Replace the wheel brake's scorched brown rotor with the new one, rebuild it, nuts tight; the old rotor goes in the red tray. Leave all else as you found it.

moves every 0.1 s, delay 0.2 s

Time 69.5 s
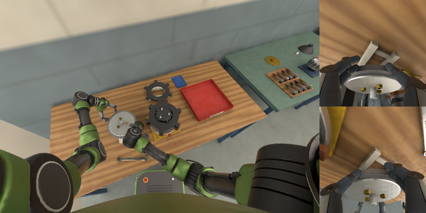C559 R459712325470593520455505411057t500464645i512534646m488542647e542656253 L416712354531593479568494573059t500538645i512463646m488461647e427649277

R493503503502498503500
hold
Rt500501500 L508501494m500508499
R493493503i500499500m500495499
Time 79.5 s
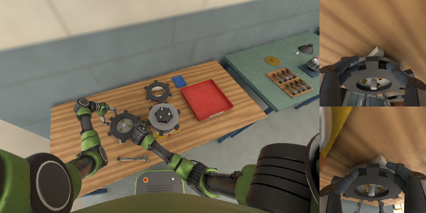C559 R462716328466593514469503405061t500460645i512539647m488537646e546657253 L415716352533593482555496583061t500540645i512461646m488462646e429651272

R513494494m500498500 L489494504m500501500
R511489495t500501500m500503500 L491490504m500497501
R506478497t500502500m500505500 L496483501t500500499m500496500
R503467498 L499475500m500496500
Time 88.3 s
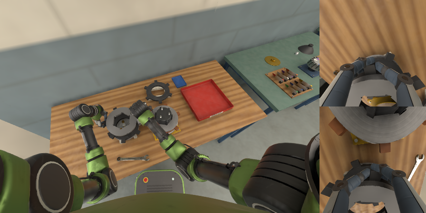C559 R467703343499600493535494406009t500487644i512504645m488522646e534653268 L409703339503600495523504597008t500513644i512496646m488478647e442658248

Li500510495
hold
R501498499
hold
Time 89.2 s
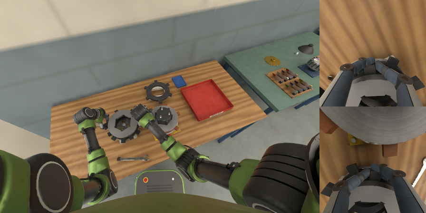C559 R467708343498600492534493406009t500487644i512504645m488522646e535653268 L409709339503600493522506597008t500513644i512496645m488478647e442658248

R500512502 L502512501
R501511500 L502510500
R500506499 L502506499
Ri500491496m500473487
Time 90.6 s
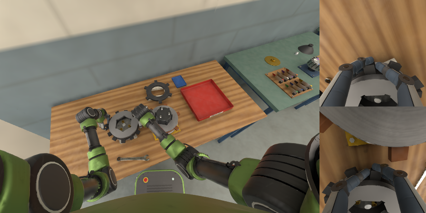C559 R467712344497599490535492407018t500483644i512509646m488527647e534652270 L408713340503600491522508597018t500517644i512492646m488473647e441657251

R503474499i500530500m500514500 L501478499i500470499m500487499
R502461499i500517500m500506499 L504470500500501500500t500511501i500482501m500495500
R502445499t500495500i500506500m500498499 L518471505500504498500t500505500i500493501m500502500
R504433499500501500500m500496499 L535476512501508495500t500502500m500504500
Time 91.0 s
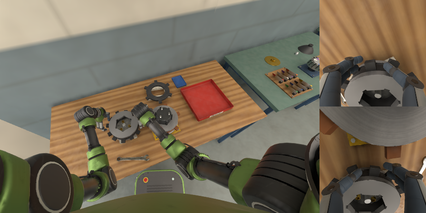C559 R468704344497599490535492406059t500464645i512538646m488541647e534652270 L409706340504600491523508597058t500536645i512463646m488459647e441657251

R515426496500505502500i500499500m500497500 L553482518501512492500
R531428493501512505500 L565485523501514491500
R553442487501520508500 L571486525500516490500
R571460483502527511500 L574486525500516489500
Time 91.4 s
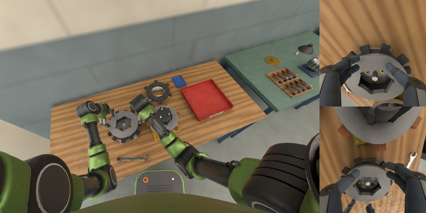C559 R473682343494599492528494404058t500462645i512537646m488538646e535652270 L425701346510599491535505594058t500538645i512463647m488463647e442657253

R583477480503531513500 L575486525499517489500
R589490478504534513500 L575487525499517489500
R591498477506535513500 L575487526499516489500
R590504477507535512500 L574487526498516489500
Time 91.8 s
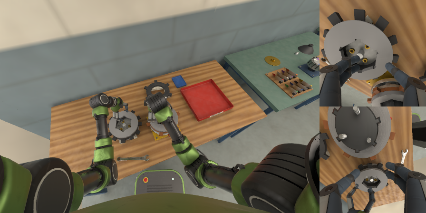C559 R493674339480598498501498400058t500462645i512537646m488538646e548657257 L445697354518598488550502587058t500538645i512463647m488463647e442656261

R587513478508534511500 L573487526498516489500
R580524479508531509500 L570487525497516490500
R561538484506524506500 L562489522497514491500
R540546489505516504500 L552492518498511493500
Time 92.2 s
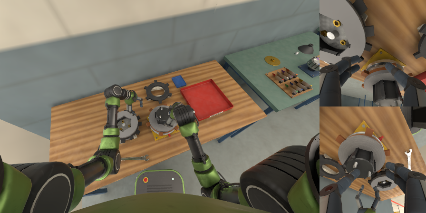C559 R523678332469593517461504408058t500462645i512537646m488538646e561657233 L471693363527594480566497575058t500538645i512463647m488463647e444652274

R520543494 L536497513499508495500
R509533496 L522502508499505496500
R503519498 L511504503
hold
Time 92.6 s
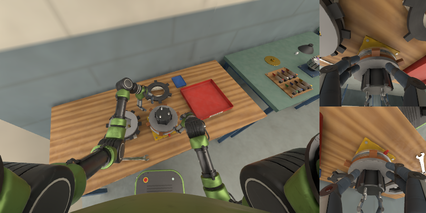C559 R531691331468592523451505413058t500462645i512537646m488538646e563654220 L482692368530592476572495569058t500538645i512463647m488463647e448649282

R500503498500501500500 L501501499
hold
hold
hold
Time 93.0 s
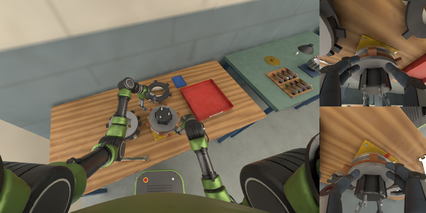C559 R531693330469592523451505413058t500462645i512537646m488538646e563654219 L483693368531592476573494569058t500538645i512463647m488463647e448648283

hold
hold
hold
L500499500
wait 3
R499503500 L499503499
R499509500 L499508498
R499518500 L499518498
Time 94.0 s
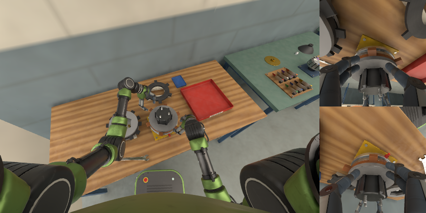C559 R531693330469592523451505413058t500462645i512537646m488538646e563654219 L483693368531592476572494569058t500538645i512463647m488463647e448648283

R499524499 L500525498
R499525499 L500525499
R499520499 L500520499
R498514500 L501514498
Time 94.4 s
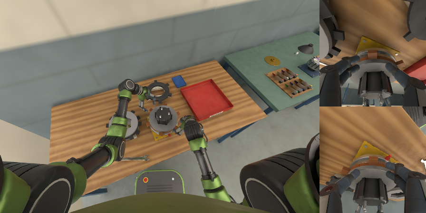C559 R531698331469592523451505413058t500462645i512537646m488538646e563654219 L483698368531592475573494569058t500538645i512463647m488463647e448648283

R497510501 L503510496
R494506504501500499500 L507506494
R491503507 L509503492
R489499508 L511501490
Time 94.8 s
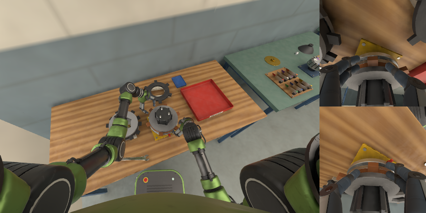C559 R530703331469592523451505413058t500462645i512537646m488538646e563654220 L483703367531592476573494569058t500538645i512463647m488463647e448649282

R489497508500500500500 L511501490
R491497506 L510501492
R492497506 L508500493
R492494505m500499500 L508497492
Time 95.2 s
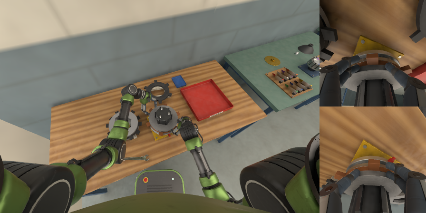C559 R528704333471593523450506413058t500463645i512537646m488538646e563655223 L486704366530592477572494569057t500537645i512463647m488462646e449650280

R492490505 L507493492499502499500t500502500
R492482505t500498501m500497500 L507484492t500503501m500502500
R492473504 L506476492m500503500
R492464504m500495500 L506468492t500503501
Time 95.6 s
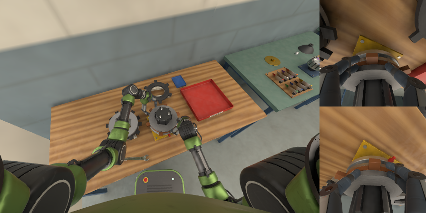C559 R527703333471593523450505414058t500463645i512537646m488540646e563655223 L486703365530593477571494570057t500536645i512463647m488461646e449650279

R492458504t500497501 L506463492m500504500
R492454505 L506460493
R492453505m500494500 L506458493t500503500m500504500
R492453505m500494500 L507457493m500504500
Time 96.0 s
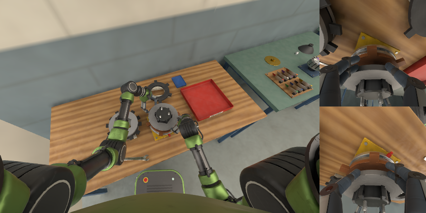C559 R527693333472593523449506414058t500463646i512537646m488539647e563655225 L486693365530593478571494570058t500537645i512463647m488461646e449650280

R491454504m500493500 L505457492m500505500
R485458504502497502500 L499461491t500503501
R475464503502496502500t500497500 L488467489499501499500
R457474502502495502500m500492499 L468479486498499499500
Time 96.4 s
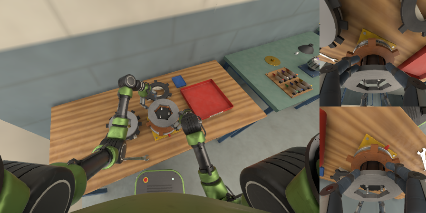C559 R527678333472593523450506414059t500462646i512537646m488539647e562656228 L486678365530593478571494570059t500538645i512463647m488462646e449649282

R440484500502493503500 L450489482498497499500m500505500
R426492499502492503500 L435497479498496499500
R419495498502492503500 L428500478498496499500
R416496498502492502500m500492499 L425502478499496499500t500501500
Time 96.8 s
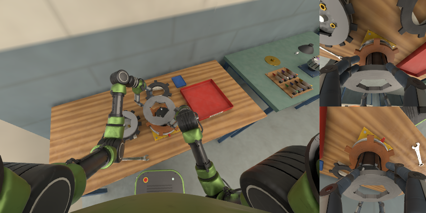C559 R516673332471593522453506412059t500461645i512537646m488538647e561657236 L474673363531593479569494572059t500539646i512463647m488462647e444650279

R416496498502492502500 L425502478499496499500m500505500
R416498498501491503500 L425503478498496499500
R417500498501491503500 L426505478498496499500
R417505497501492503500 L428511478498496499500
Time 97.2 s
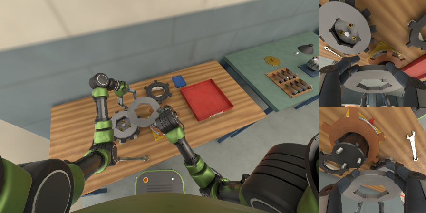C559 R493673331470593520459506409059t500461645i512537646m488538647e555658247 L449673359532593481564494577059t500539646i512463647m488463647e437651275

R421513497501492503500t500499501 L432520479499496499500t500500501
R433529498m500491499 L445536481499497499500
R448544499502494504500 L461551485499498499500
R467551501 L481558488m500506500
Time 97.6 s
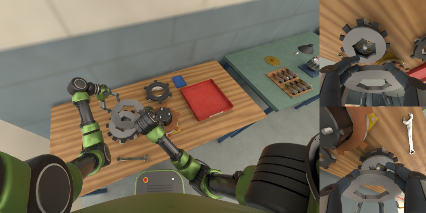C559 R470677329469593517466506406059t500461646i512537646m488538647e545657254 L424677354534593483558494581059t500539646i512463647m488462647e430651273

R481550501 L496557491
R489539502t500500499 L505546493t500500499
R492527502501498503500 L508533493
R492513502 L508520494
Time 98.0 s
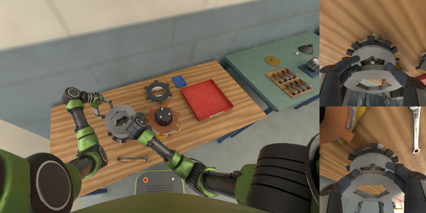C559 R462693329468593517468506405059t500461646i512537646m488538647e545657254 L415693352534593484556494583059t500538646i512463647m488462647e429651271

Rt500501500m500491498
Rt500501501 Lm500507499
Lt500500501
R493495503m500490499
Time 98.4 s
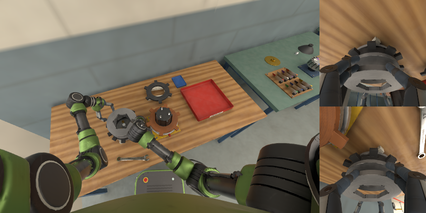C559 R462700328468593516469506405059t500461645i512537646m488538647e545657253 L415700352534593484556494583059t500538645i512463647m488462647e429652271

hold
R493496503500499503500t500498500i500503500m500494499 L509503495498502498500t500503500i500498500m500504499
R493498504498498503500 L509508496495502498500
R493503505497498503500m500495499 L509513496494502498500i500498500m500503500
R493509505m500496500 L509518496t500503501
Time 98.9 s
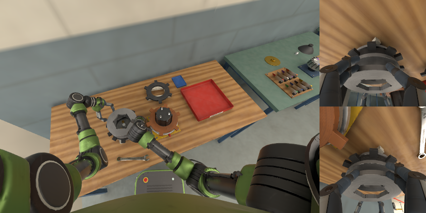C559 R462700329468593516468505405060t500460646i512538646m488537646e545657254 L415700352534593484556494583059t500539645i512462647m488463646e429651271

R493511504t500498500 L509519495m500502500
R493509503500499503500m500497500 L509516495
R495505501 L506510496t500504501m500501500
R500504498m500498500 L501504498
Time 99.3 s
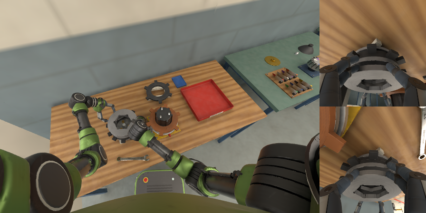C559 R462704329468594512469502405061t500460645i512540646m488537646e544657254 L415705352534592480556497583060t500539646i512461647m488463646e428651273

R506502495t500497500m500499500 L495502500
R511499493t500497501 L490500503m500500501
R513494493m500501501 L488493505t500502500m500499500
R511489494t500501500m500503500 L491487504t500499499m500498500
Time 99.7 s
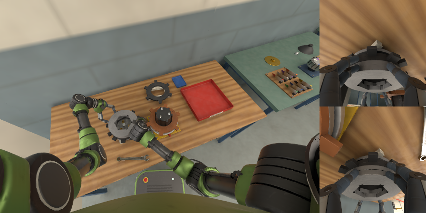C559 R463705328466593513469501405063t500458645i512540646m488536646e546657253 L414707353535591479557497582063t500543646i512461647m488463647e427650275

R506479496m500503500 L495479500t500498499m500498500
R503469498 L498470496500499501500
R499457499500495498500t500501500 L494469482501493504500t500499500
R493448500498485495500m500501500 L488475461503484508500
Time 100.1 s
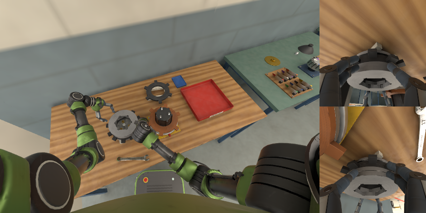C559 R465702327465593513469502405064t500458646i512540646m488539647e548657252 L411703354535591478557497582063t500542646i512461647m488461647e425649276

R487446501497474491500 L481483440504476512500
R481451502497463488500 L477487426505470515500
R478458502498457485500 L475489419504467517500
R476463503500453484500 L475489417502466518500
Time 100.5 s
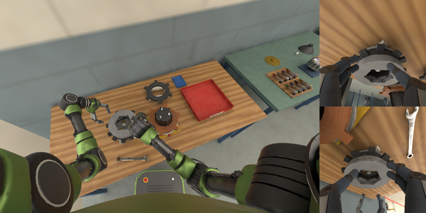C559 R462686327469595505486501401064t500459646i512540646m488540647e542656257 L407696342530595487542499591063t500541646i512461646m488461647e433655259

R476466503502453484500 L476490422500468518500
R477469503503454485500 L479491431499471516500
R480476501504461487500 L483495445498477513500
R486486501504472491500 L489501462498484509500
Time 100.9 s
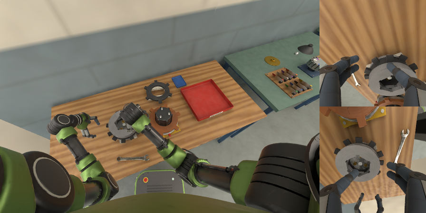C559 R455675328487599494535499406064t500459646i512540646m488540647e530652267 L398693318514599498507501600063t500541646i512461646m488461647e449658239

R492495500503483495500 L493504478
L498504489499496503500
hold
R500499499500499500500
